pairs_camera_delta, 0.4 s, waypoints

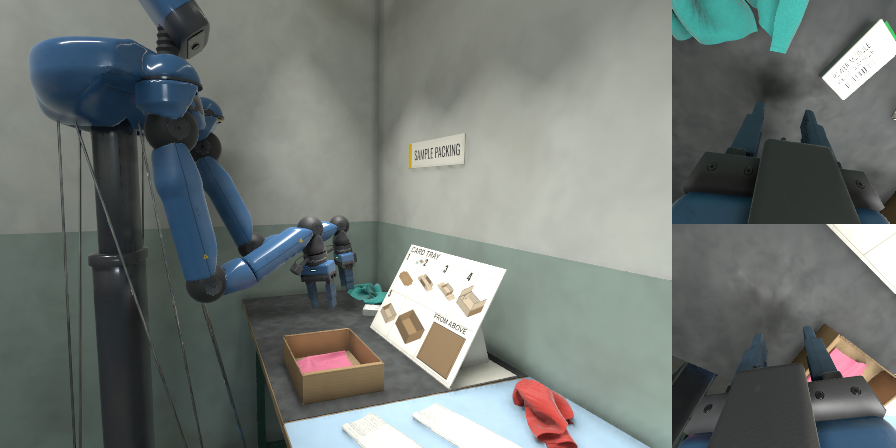R -36 231 1180, 17 97 16, 89 -8 -44, 49. L 42 224 1497, 14 98 13, 32 8 -94, 48. Base. Camera 462, -1 -100 -10

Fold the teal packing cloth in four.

R: position x=+0 y=+0 z=+0 | L: position x=+60 y=+15 z=+38 rotation rx=+0.4 ry=+1.7 rz=+0.4 | base forward=+0 left=+0 turn_left=+0.0
